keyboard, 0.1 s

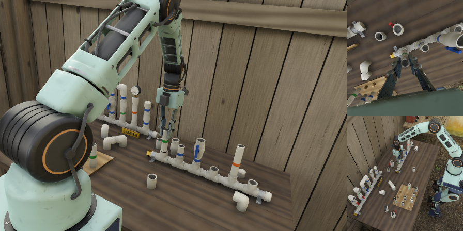R 19 414 835, 0 100 -2, 84 -1 -54, 25. Base. Camera 564, 5 37 93, 99 -12 0

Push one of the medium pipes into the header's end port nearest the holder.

> f7 x11
